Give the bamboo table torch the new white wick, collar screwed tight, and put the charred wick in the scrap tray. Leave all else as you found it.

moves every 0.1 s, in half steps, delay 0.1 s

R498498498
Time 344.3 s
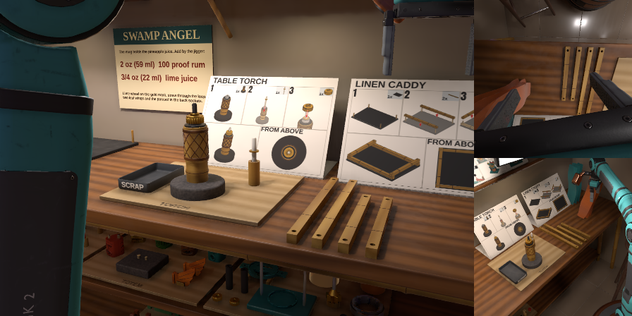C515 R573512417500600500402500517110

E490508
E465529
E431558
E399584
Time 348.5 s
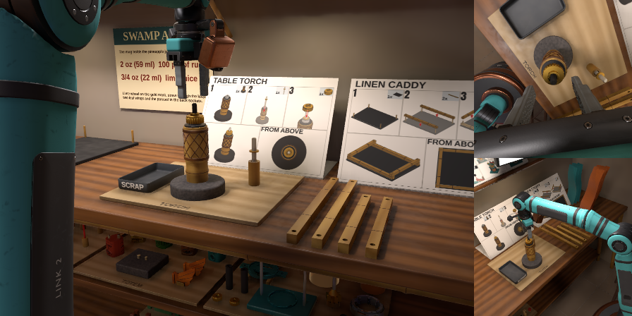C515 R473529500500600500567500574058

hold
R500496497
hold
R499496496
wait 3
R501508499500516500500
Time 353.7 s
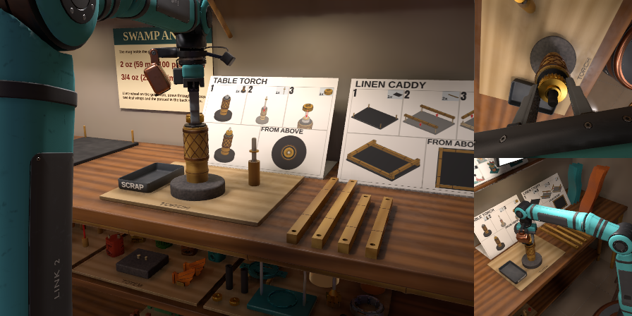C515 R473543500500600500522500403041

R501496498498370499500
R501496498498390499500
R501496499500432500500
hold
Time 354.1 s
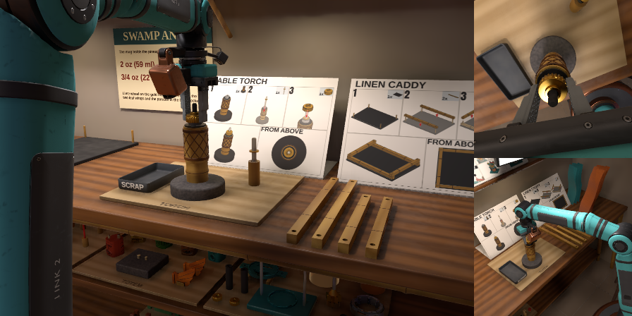C515 R473543500500600500585500447041

hold
hold
R499496498499502498511
hold
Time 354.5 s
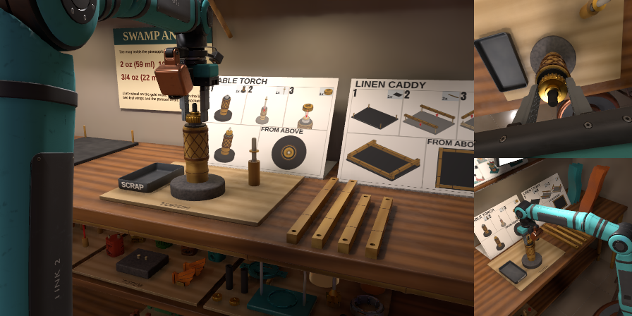C515 R473543500500600500591500458041

hold
hold
R501498497500506500500
R501498497500540500500
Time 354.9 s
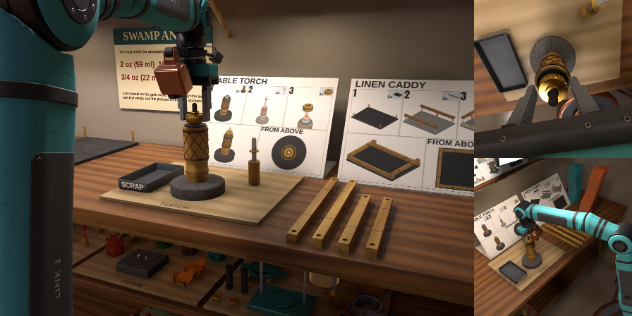C515 R473543500500600500590499457052

R501498497500584500500
R499498498500616500500
R499498498502628499500
R498498499503630500500
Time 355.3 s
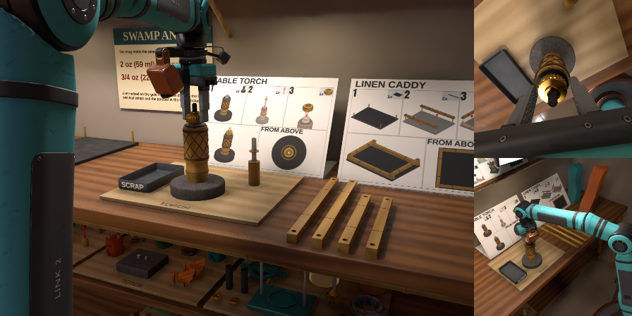C515 R473543500500600499565499424052

R499498497502632501500
R501496498502632501500
R500498498500632500500
R500498498500630500500
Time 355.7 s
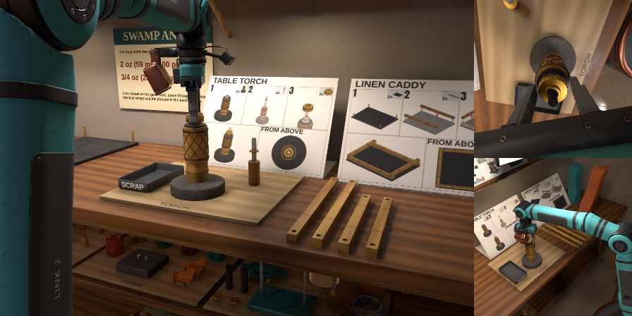C515 R473543500500600500490500401052

R499498498500630500500
R499496498502630499500
R499496498502630499500
R500498497501630498500
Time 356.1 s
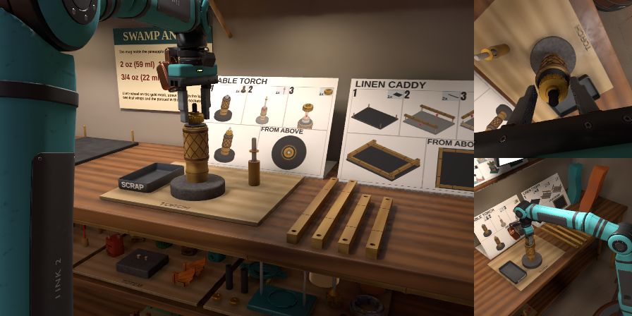C515 R473543500500600500421500439052

R499498497500630500500
R500498498500632500500
R500498498502632500500
R500498498502630500500
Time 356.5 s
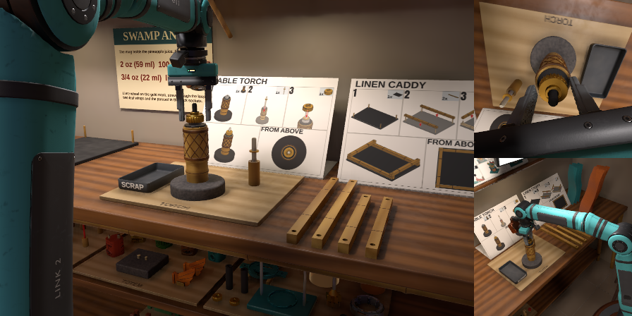C515 R473543500500600499401500516052

R499498498502630499500
R499496498500630500500
R499498499500630500500
R498498499500630500500
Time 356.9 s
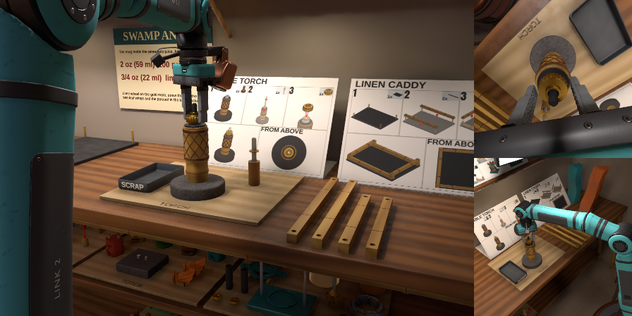C515 R473543500500600500444500583052

R499498497500630500500
R498496498500632500500
R500496498500630500500
R500498498500598500500
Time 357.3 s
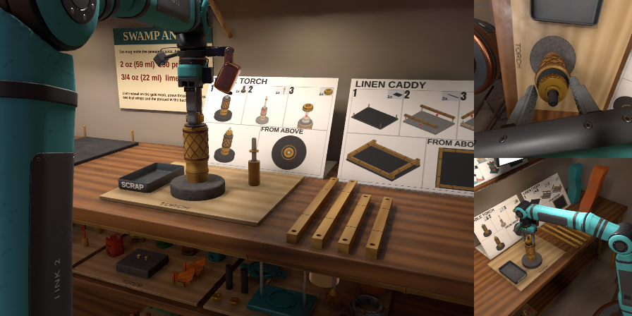C515 R473543500500600500522500598052

R499498498500554500500
hold
hold
hold
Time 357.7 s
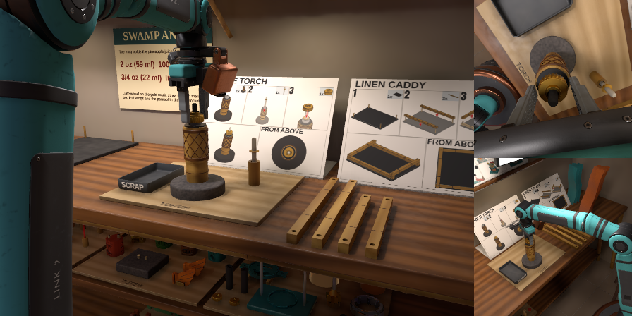C515 R473543500500600501561499579052

R500498497500500500460
R500498497500500500460
R500498497500500500460
R499498498500500500490
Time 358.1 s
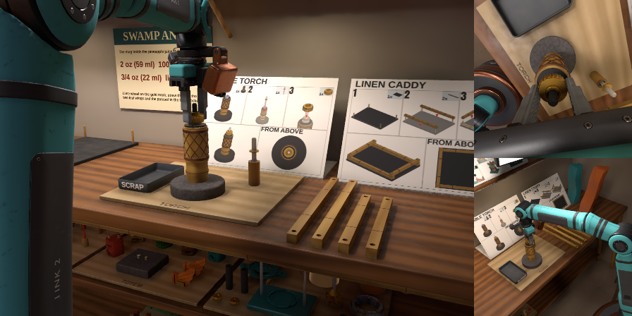C515 R473543500500600500562500579041

R499498498500498500490
R499498498500468500490
R499496498500424500500
R499496498500388500500
R499496498500372500500
